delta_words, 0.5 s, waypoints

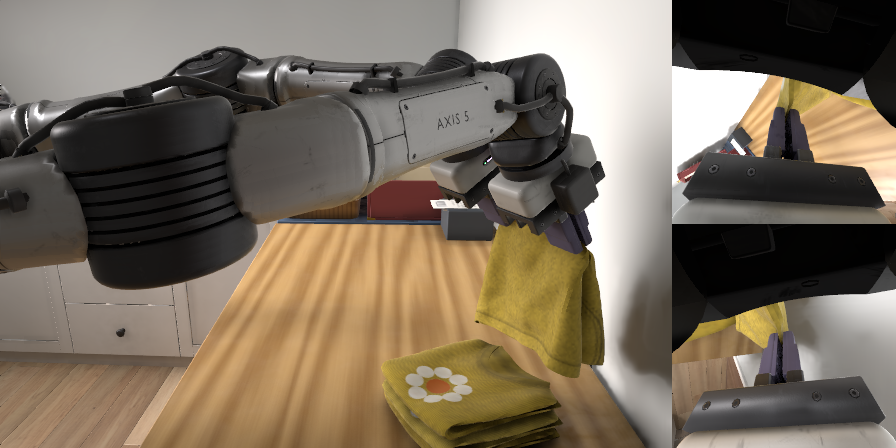R 246 186 530, 50 84 22, 77 -54 33, 4. L 204 186 627, 50 84 22, -77 54 -33, 4. Base. Camera 427, 0 31 95, 100 1 0

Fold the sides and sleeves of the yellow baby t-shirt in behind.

R right 7 down 11 away 2 tipright 1 close 4 L right 6 down 12 away 2 tipright 1 close 4
